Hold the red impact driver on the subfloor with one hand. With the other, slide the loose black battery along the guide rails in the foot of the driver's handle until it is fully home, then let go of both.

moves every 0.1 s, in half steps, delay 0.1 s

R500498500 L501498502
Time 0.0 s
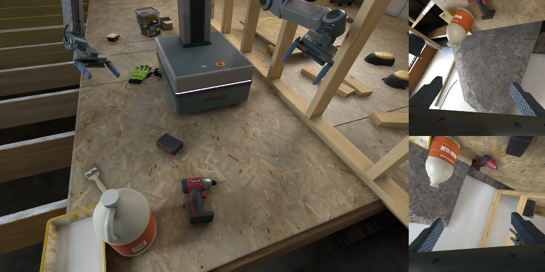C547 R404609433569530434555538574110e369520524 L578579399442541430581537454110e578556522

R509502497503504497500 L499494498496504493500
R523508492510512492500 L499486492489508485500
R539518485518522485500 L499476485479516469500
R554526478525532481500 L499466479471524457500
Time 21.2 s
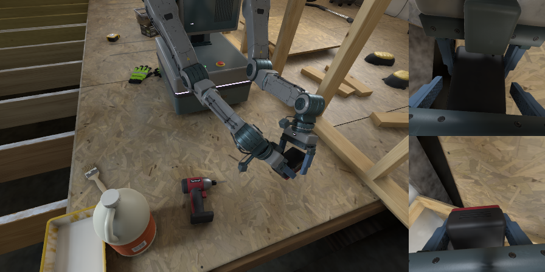C547 R578650354572569492469542585075e494610437 L582647356488587453469542585109e567616469

L501496502500500500460
L501496502500500500460
L501496502500500500490
L500496500500500500490
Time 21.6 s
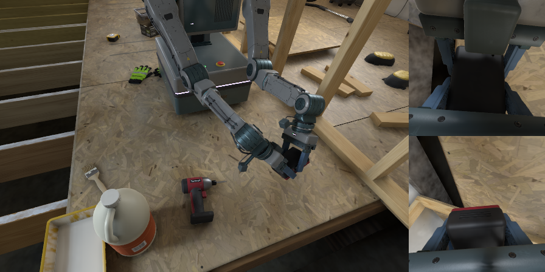C547 R578650354572569492469542585075e494610437 L582647357488587453469542585075e567616469

L500496500500500500490
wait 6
L500494500
hold
hold
R499496503500500500524
L500494500
hold
hold
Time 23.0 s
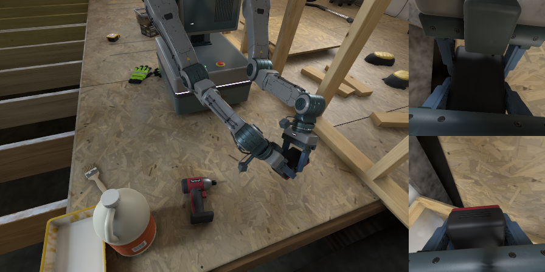C547 R578650354572569492469542585093e494610437 L582647357488588453469541585075e567616469

hold
hold
R491488499
R477474499
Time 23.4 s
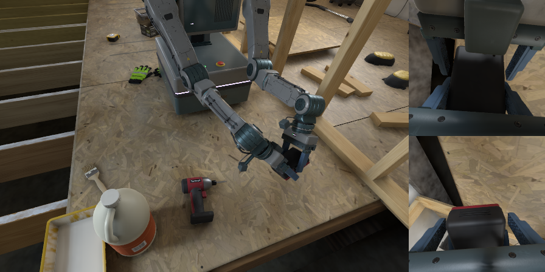C547 R577650354572569492469542585099e494610437 L582647356488587453469542585075e567616468

R453454499498498501500
R429440501496496501500
R407452494489490510500
R396490478475478521500
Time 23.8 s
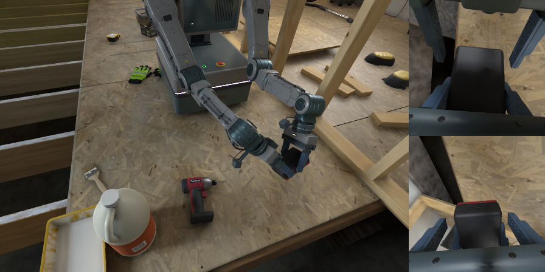C547 R569643353572569492467543584099e490614438 L582647356488587453469542585075e567616468

R392528461465466533500
R391556453460458539500
R391564446459454541467
R390568449462452543500
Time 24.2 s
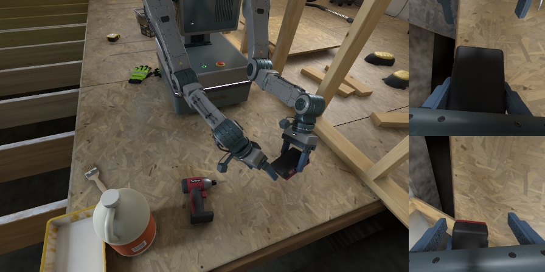C547 R552649347560580490444550566099e483614435 L582647356488587453469542585075e567616468

R383566449464448544500
R380562452469446544500
R375558456473444545500
R374554458475444544500
